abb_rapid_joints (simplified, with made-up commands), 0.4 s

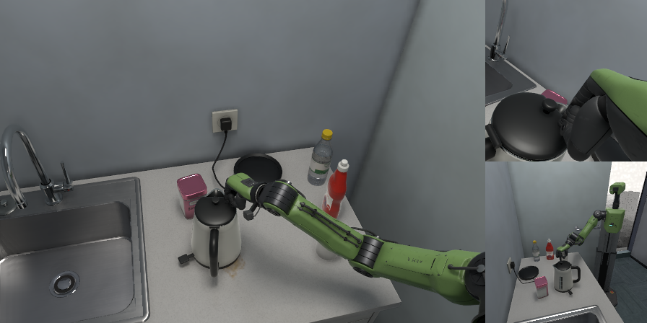R joints 32 29 92 -75 41, 654 -414 218, 36 -8 -93, 69 -65 32, 0, tips 21 44 80, 17 47 124, 6 43 74, -10 40 66. Torso joints 920. Camera 460 295 1122, 15 -69 -71, -97 -25 3
MoveAbsJ [32.2,28.6,92.3,-74.7,41.4], v10, fine, tool0;
g_MoveTo 0.0;
Set_thumb [21.5,44.2,80.2];
Set_index [17.2,47.5,124.3];
Set_middle [5.8,43.3,74.2];
Set_ring [-9.8,40.3,66.1];
Set_torso [920.3];

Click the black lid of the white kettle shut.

MoveAbsJ [33.8,28.0,93.8,-77.3,39.3], v40, fine, tool0;
Set_thumb [21.4,44.3,80.1];
Set_index [17.2,44.8,123.3];
Set_middle [5.8,43.7,74.9];
Set_ring [-9.8,40.2,66.0];
